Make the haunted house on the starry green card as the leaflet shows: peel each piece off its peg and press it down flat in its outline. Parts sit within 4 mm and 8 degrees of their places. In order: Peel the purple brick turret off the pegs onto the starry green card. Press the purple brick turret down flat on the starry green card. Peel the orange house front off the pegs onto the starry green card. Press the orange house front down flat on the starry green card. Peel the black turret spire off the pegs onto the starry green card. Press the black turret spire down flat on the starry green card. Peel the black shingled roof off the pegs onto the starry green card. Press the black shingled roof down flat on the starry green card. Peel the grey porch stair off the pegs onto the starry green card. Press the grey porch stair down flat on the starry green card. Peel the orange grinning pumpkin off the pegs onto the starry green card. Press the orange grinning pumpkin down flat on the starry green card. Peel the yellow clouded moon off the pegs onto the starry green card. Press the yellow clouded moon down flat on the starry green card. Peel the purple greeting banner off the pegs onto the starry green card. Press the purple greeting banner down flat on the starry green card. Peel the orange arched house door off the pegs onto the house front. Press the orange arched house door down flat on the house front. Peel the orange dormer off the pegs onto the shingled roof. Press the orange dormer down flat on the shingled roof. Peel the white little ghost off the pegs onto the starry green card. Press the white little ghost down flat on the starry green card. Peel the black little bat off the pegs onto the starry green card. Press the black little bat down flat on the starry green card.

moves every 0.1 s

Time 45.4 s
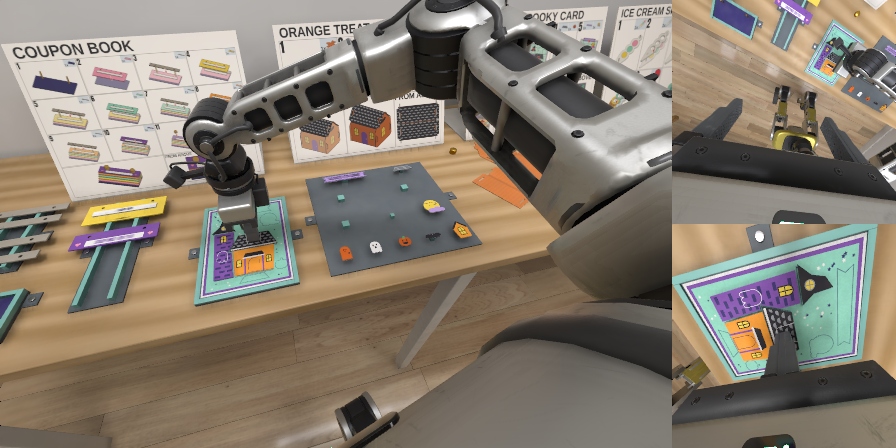C548 R461599329500600500475500597000e530520329 L423492281500600500589500547110e415465215 E473548

R527490518e526491504
R535491525e535495505
R540492528e540495503
R542493529
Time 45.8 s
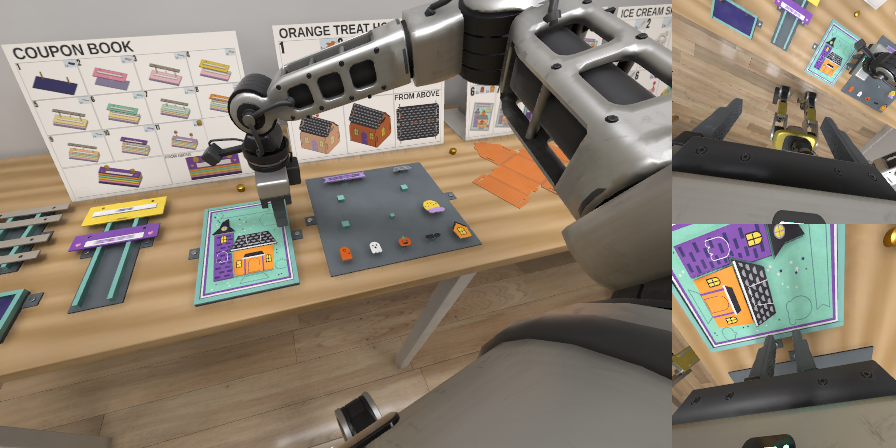C548 R473595337500600500475500597024e543517331 L423492281500600500589500547110e415465215 E473548

R543495530
R544496530
R544497530
R543497530
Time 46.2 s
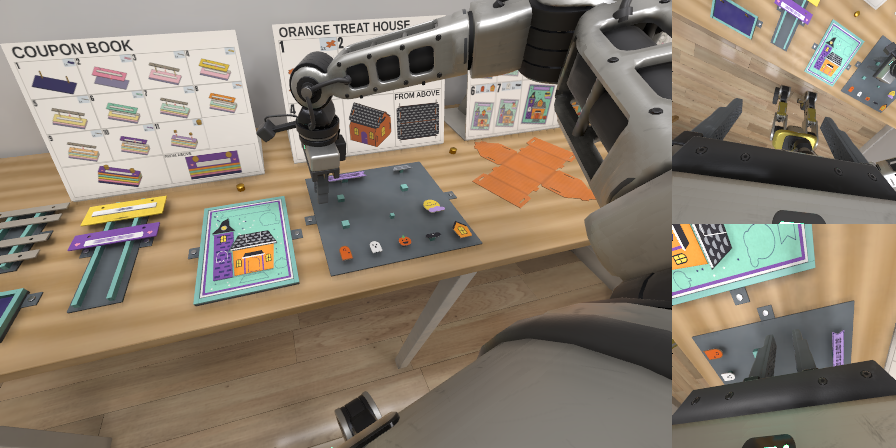C548 R494593352500600500475500597024e560517330 L423492281500600500589500547110e415465215 E473548

R543498531
R544499531e525502494
R544500530e523501493
R543500530e519503494
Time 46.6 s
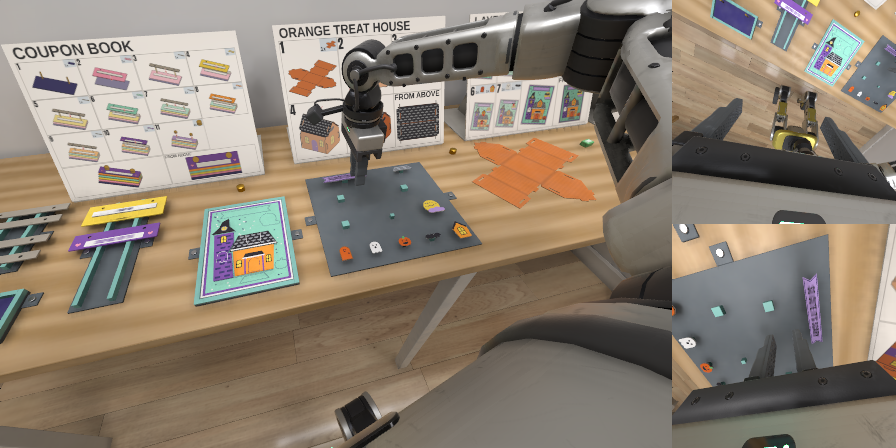C548 R513592365500600500475500597024e572519328 L423492281500600500589500546110e415465215 E473548

R543501530e517505494
R543501530e513506496
R540503527e509504497
R534504523e506505498
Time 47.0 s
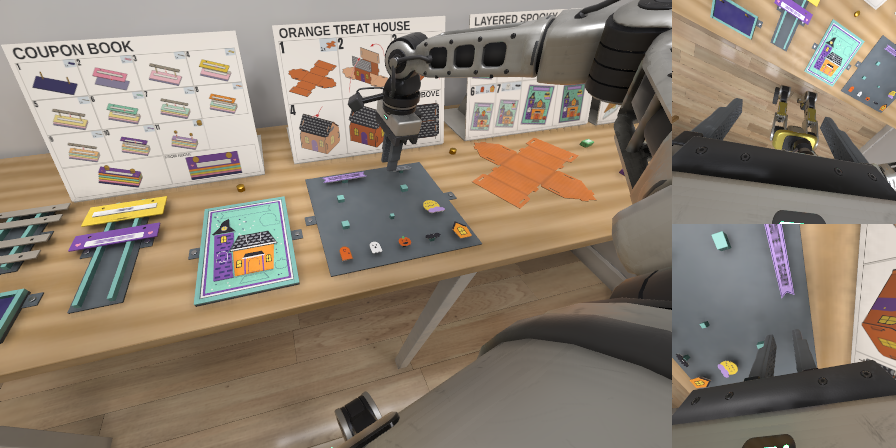C548 R531593378500600500475500597024e577521326 L423492281500600500589500546110e415465215 E473548

R525504518
R517503512
R508501506
hold
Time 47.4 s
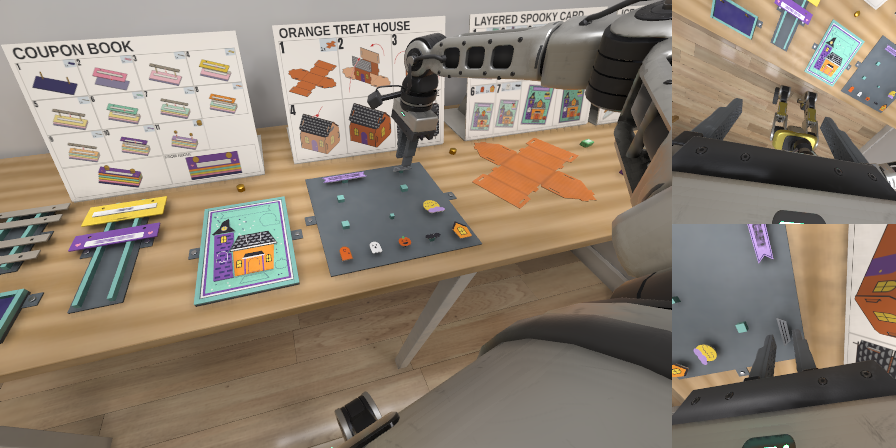C548 R539594384500600500475500597024e578523326 L423492281500600500589500547110e415465215 E473548

R500500500
hold
R500501500
R500507500
R500513500
